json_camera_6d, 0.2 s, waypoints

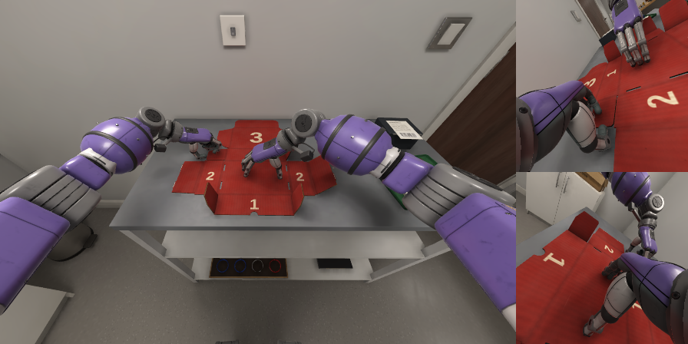R 15 8 569, -3 66 75, -99 -10 5, 96, tips 15 -10 123, 21 102 125, 4 101 125, -13 103 121. L -178 -63 651, 18 59 79, -88 45 -13, 13, tips 16 -27 107, 18 -65 108, 6 -44 74, -10 -40 66. Base. Head 0 48. Camera 443, 0 -67 -74
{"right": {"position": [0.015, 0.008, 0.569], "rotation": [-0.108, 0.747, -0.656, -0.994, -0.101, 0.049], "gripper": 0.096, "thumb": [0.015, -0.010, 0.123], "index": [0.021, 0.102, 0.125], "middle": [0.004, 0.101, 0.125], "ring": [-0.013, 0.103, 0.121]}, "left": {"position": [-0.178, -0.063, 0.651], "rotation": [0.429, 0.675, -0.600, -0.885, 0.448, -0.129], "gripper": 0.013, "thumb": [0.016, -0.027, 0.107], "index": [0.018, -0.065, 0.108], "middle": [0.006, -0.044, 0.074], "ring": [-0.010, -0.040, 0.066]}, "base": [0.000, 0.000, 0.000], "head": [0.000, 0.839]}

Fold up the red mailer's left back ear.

{"right": {"position": [0.019, 0.022, 0.580], "rotation": [-0.102, 0.735, -0.670, -0.995, -0.079, 0.065], "gripper": 0.081, "thumb": [0.011, -0.003, 0.124], "index": [0.021, 0.102, 0.125], "middle": [0.006, 0.087, 0.127], "ring": [-0.013, 0.103, 0.121]}, "left": {"position": [-0.167, -0.078, 0.638], "rotation": [0.428, 0.672, -0.605, -0.884, 0.452, -0.124], "gripper": 0.011, "thumb": [0.018, -0.029, 0.106], "index": [0.018, -0.066, 0.108], "middle": [0.006, -0.044, 0.074], "ring": [-0.011, -0.040, 0.066]}, "base": [0.000, 0.000, -0.001], "head": [0.000, 0.839]}
